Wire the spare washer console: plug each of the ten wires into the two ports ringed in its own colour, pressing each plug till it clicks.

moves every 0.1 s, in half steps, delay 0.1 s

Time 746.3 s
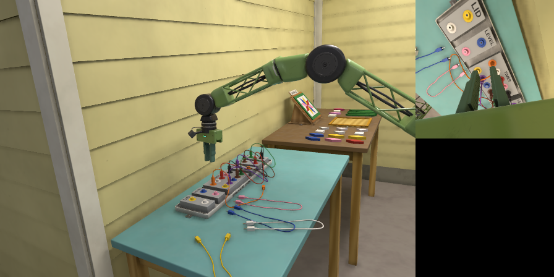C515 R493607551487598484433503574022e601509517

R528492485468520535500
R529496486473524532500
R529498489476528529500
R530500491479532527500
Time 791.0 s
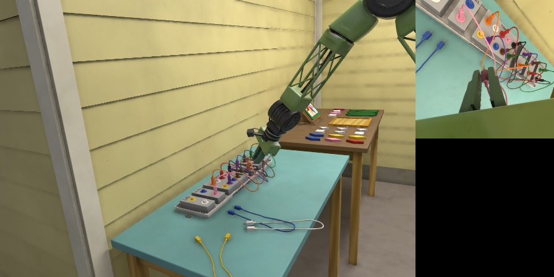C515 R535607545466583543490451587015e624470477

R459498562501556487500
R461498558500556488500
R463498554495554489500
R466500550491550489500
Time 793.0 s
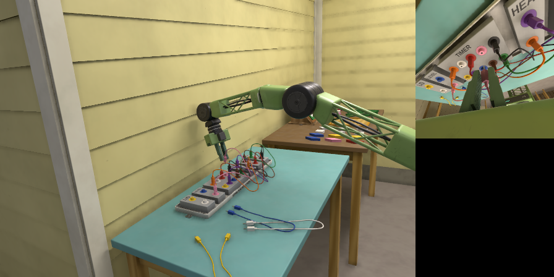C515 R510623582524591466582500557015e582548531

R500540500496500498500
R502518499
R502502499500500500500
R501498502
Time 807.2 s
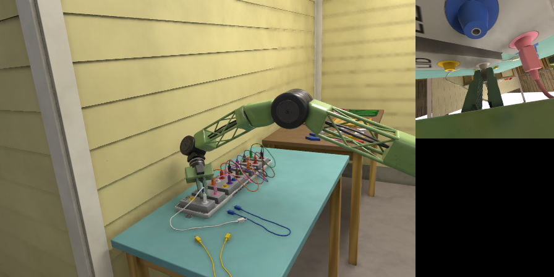C515 R485632516515564425598501521011e567548510

hold
R497512499
R497500499
R498496501
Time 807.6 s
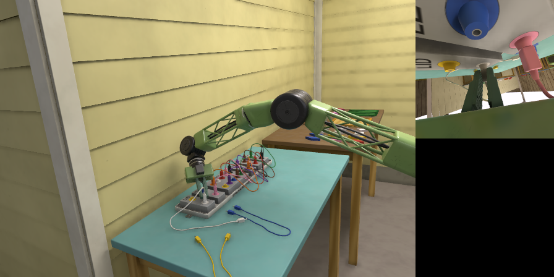C515 R485632516516565425598500521011e567548509

hold
hold
R500500500500500500500
hold
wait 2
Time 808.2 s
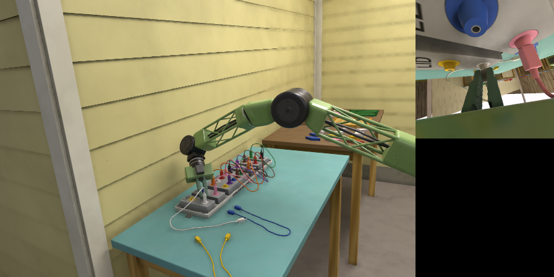C515 R485632516516566426598500521011e568547509

R500500500500500500511
hold
hold
hold
R497490507501500502500
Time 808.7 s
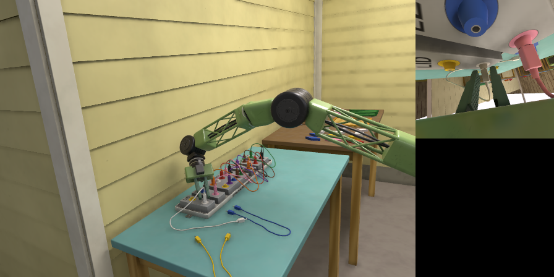C515 R485632516516566426598500521022e568547509

R492464521504502507500
R493442533513504509500
R495432534530506502500
R496438527549506495500
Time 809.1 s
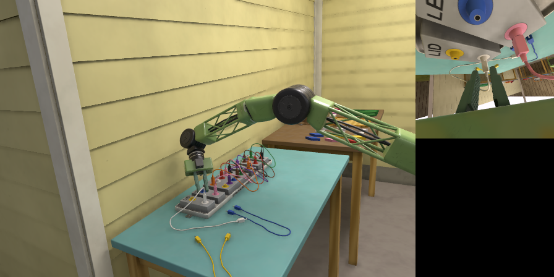C515 R484623521511571431598502519022e571539508

R499452517563504491500
R501466513570504491500
R506470513573504492500
R512470511572500494500
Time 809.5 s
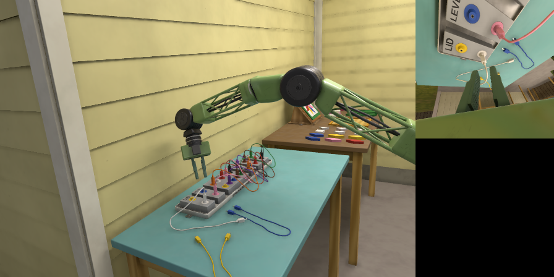C515 R484614525515594469599489513022e575521492

R517474508569496497500
R522476505568492499500
R525480503563488503500
R526486500557484504500
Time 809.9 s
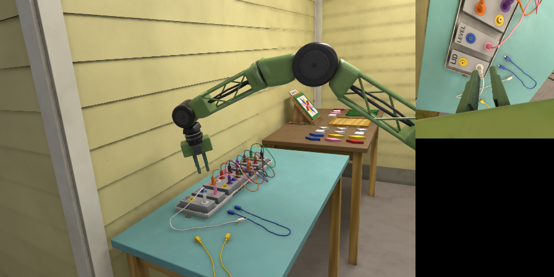C515 R488608527517597519598482508022e580505475

R526492500554478506500
R526494496548474508500
R526494493539470509500
R525498494533466510500
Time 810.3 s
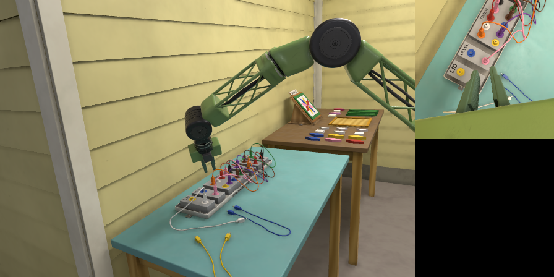C515 R494606526505583555597482518022e587493463

R526500493526464512500
R527502490520462513500
R526500488513460513500
R524502489505460511500
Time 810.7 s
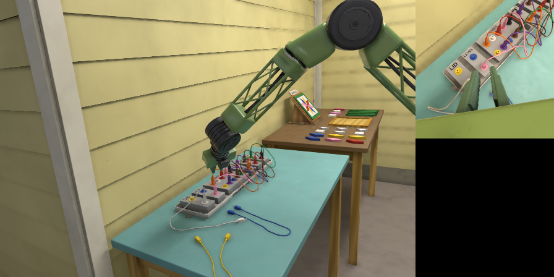C515 R499606525481571567590485541022e597484459

R524504489499462510500
R524504489495462508500
R526502488492464505500
R526504488488466503500
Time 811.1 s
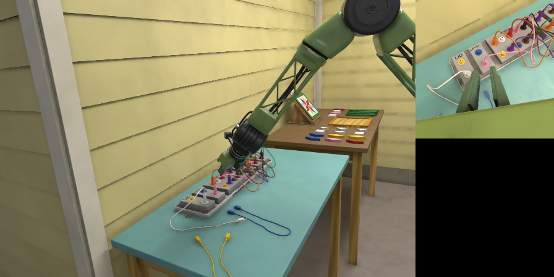C515 R505606522458570558575492565022e607476462

R526504488487470501500
R526504488487474499500
R529506489490478495500
R527506490491484494500
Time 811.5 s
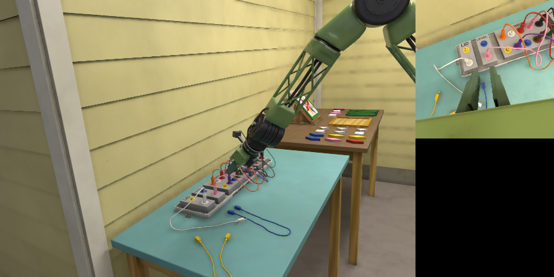C515 R510607519447574541559499580022e615472466

R517502494495492496500
hold
R500502500
hold
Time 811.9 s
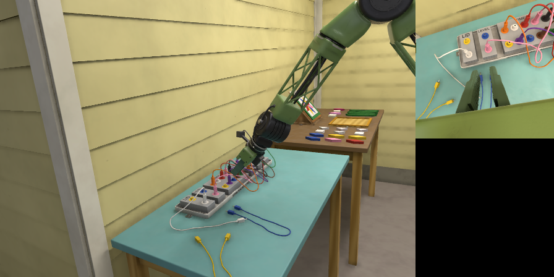C515 R513608518447577535555500584022e616471466

hold
B500507500
B500520500
B500535500
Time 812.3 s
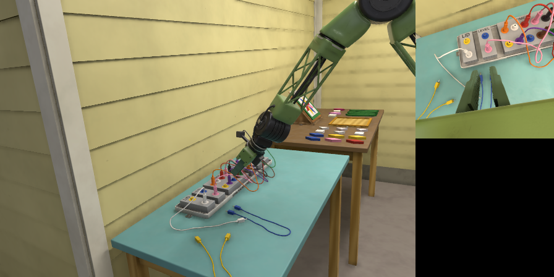C515 R513608517447577535555500583022e615471463

B500542500
B500541500
B500531501
B500515500
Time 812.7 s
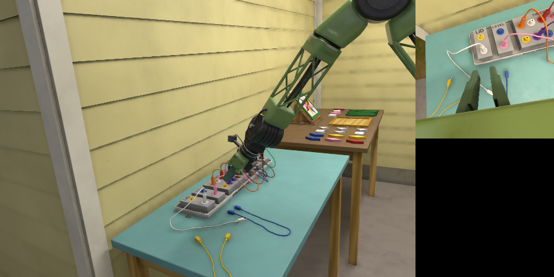C515 R503608502447577536555500583022e605472449

hold
hold
hold
hold
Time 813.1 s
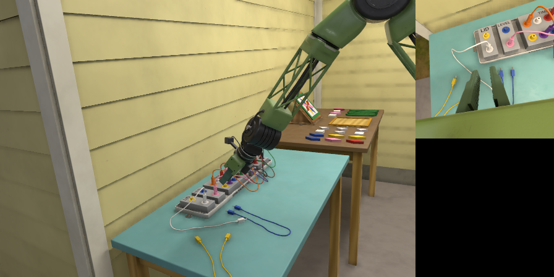C515 R502608501447577536555500583022e605472449

hold
R521504518506508501500
R544508536511514502500
R562516549517520508500
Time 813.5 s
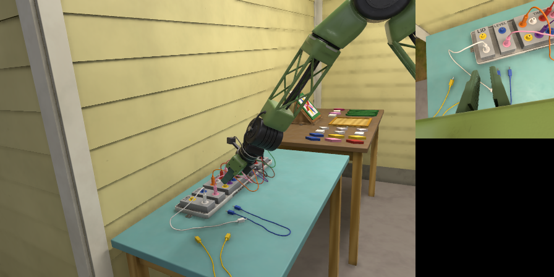C515 R507609504448575541559497580022e606471449

R568526554520522513500
R557546549518520517500
R542564537513514520500
R522574519508508521500
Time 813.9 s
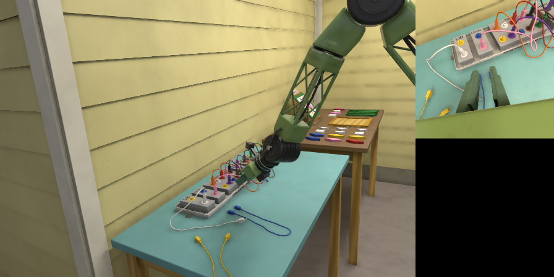C515 R519618514446562557570495571022e601476455

R509572506505504518500
R500562500
R500550500498500501500
R502528499
